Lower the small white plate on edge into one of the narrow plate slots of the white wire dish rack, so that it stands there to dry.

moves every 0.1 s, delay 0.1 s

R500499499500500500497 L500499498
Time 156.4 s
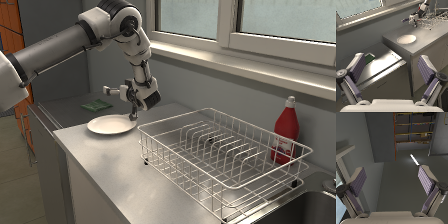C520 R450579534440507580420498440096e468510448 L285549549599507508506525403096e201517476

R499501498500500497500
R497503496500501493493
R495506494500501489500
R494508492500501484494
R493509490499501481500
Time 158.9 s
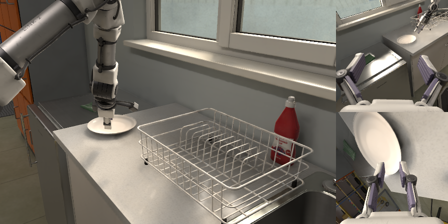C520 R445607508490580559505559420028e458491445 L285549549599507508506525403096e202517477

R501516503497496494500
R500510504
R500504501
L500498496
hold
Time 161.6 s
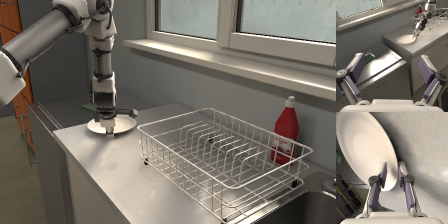C520 R444619516493582556511557418013e449499460 L285549549599507508506525403096e202517476

hold
hold
hold
hold
hold
hold
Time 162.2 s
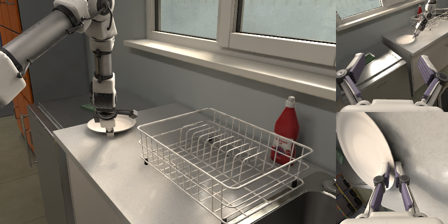C520 R444618516492582557510558419009e450499460 L285549549599507508506525403096e201517476

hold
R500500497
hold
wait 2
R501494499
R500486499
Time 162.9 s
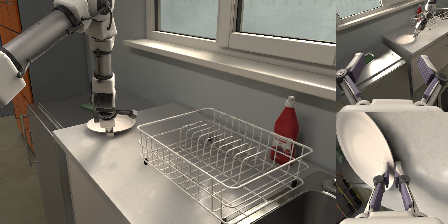C520 R444618516492582557510558419009e450499459 L285549549599507508506525403096e201517476

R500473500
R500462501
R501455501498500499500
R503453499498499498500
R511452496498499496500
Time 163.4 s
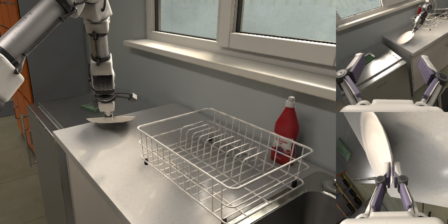C520 R444598517493583556512556418006e446484449 L285549549599507508506525403096e201517476

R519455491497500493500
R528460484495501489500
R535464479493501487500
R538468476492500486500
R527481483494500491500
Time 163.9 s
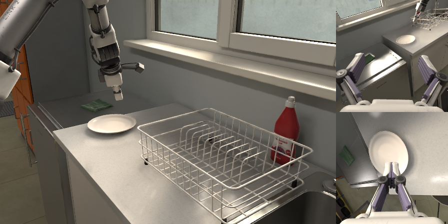C520 R459578509509587548521545413000e449473428 L285549549599507508506525403096e202517476

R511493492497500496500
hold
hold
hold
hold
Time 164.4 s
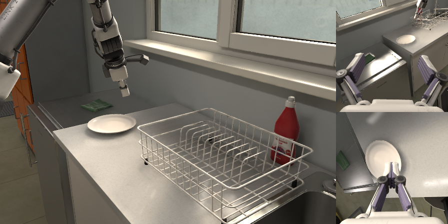C520 R462576508512588546523542412000e450473427 L285549549599507508506525403096e202517476

R501501498500500500510
R500506499501498501506
R499512500503497501507
R497520501505494503500
R496525501506492504510
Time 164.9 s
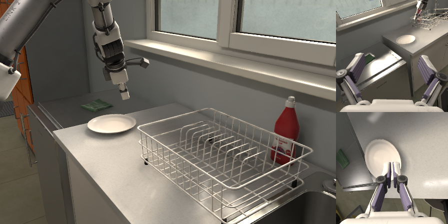C520 R461580509508587549526546415009e453476428 L285549549599507508506525403096e202517476

R496528501506491505500
R495526502505491506506
R496522502504491505500
R497519500503492504500
R498518500503493505506
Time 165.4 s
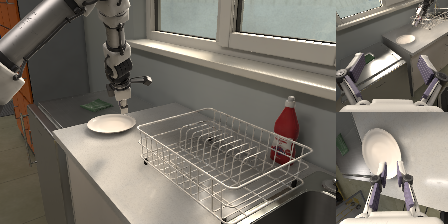C520 R459593510492583556535555424019e463487431 L285549549599507508506525403096e201517476

R498520501502491507500
R498524503501488508503
R497530503498487509500
R496533504498488508500
R495525505499493504500
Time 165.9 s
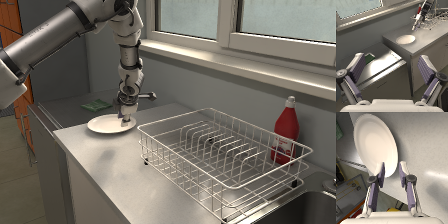C520 R457607513471580552541560431028e468499439 L285549549599507509506525403096e202517476

R496514505
R497505502
hold
R500499499
hold
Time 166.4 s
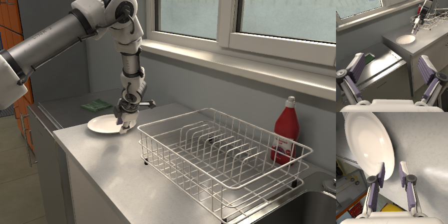C520 R456611514469580552542560432028e466501444 L285549549599507508506525403096e201517476

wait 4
R500499499
hold
hold
hold
R500503500
R499508502
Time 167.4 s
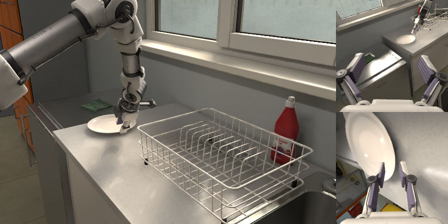C520 R456611514469580552542560432028e466502445 L285549549599507508506525403096e201517476

R499513503500499501500
R498515505
R497513507
R495508508
R494503507
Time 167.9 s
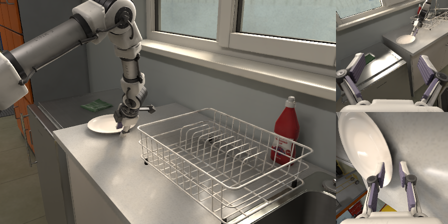C520 R455618517468580551542560432028e464506451 L285549549599507508506525403096e201517476

R494503507
R497502506
R499502504500500500472
hold
hold
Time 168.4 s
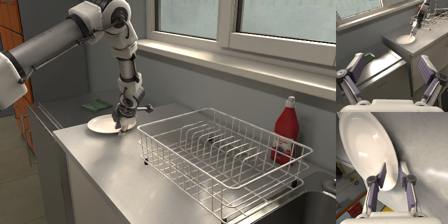C520 R453619521469580551542560432015e461507455 L285549549599507508506525403096e201517476

R500499498
R500499497500500500500
hold
hold
hold
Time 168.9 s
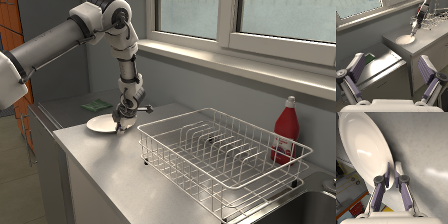C520 R453618521468579552541561432009e461507454 L285549549599507508506525403096e201517476

hold
hold
R499501499
hold
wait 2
R500494498498500498500
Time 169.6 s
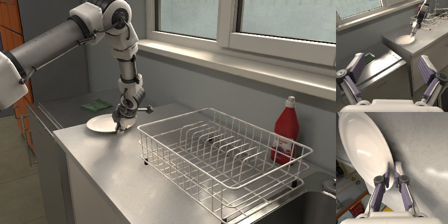C520 R453618521467579552541561432009e461507455 L285549549599507508506525403096e201517476

R500487498496500497500
R499480499494500496500
R499476499493500496500
R500475500493500495500
R500476500492500495500
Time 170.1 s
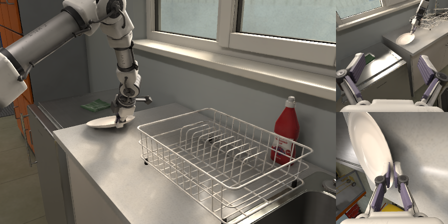C520 R453608521472585545544553428005e457498452 L285549549599507508506525403096e201517476

R499477500492500495500
R499475500491500495500
R499472501489500494500
R499468501488500493500
R499464501486500491500
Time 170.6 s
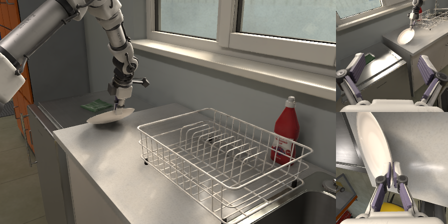C520 R452595522481594529549534420004e446487453 L285549549599507508506525403096e201517476

R499462501485500490500
R499462502484500489500
R499463501484500490500
R504459496486500490500
R512456491489500491500
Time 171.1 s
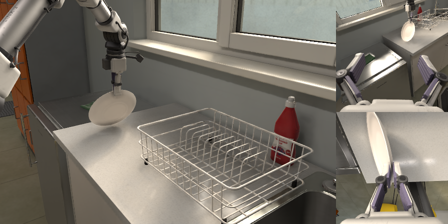C520 R452578522498600502552503415004e433482456 L285549549599507508506525403096e201517476

R524458483493500492500
R534464476496500493500
R540468472499500493500
R542471470499500493500
R542473470499500494500
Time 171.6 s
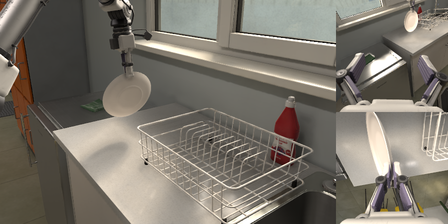C520 R470558511515599492551486415004e436475446 L285549549599507508506525403096e201517476

R541473471500500494500
R541472471500500493500
R540470471500500492500
R540469471500500492500
R539469471500500492500
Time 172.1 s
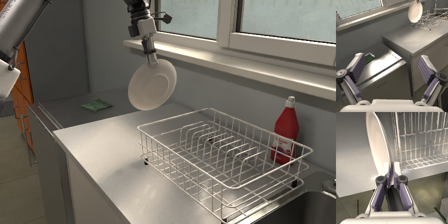C520 R489545498526596492548480415004e444472433 L285549549599507508506525403096e201517476

R541473469500500492500
R542480468499500492500
R544492468498500492500
R543504469497500492500
R538516473497500494500
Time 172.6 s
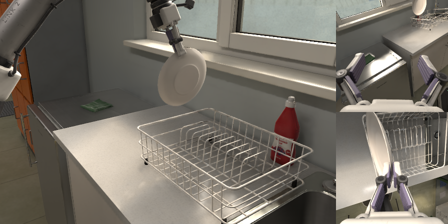C520 R513537482541591490544471415004e457475417 L285549549599507508506525403096e201517476

R531523477497500496500
R518522485498500498500
R507515492
R500507497499499499500
hold
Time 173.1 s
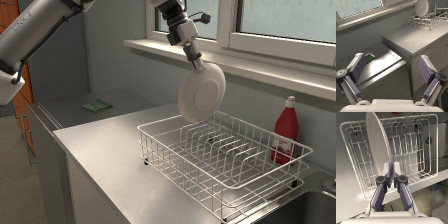C520 R523547475545589487543466416004e465481413 L286549549599507508506525403096e201517476

R498498499500500500500
hold
hold
R501503498
R501509499501500499500
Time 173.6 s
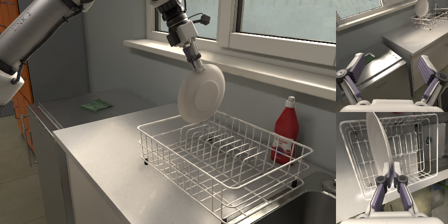C520 R523548475544589487543466416004e465481413 L285549549599507508506525403096e201517476

R500516500
R499521500
R498523501
R496523502
R496522503
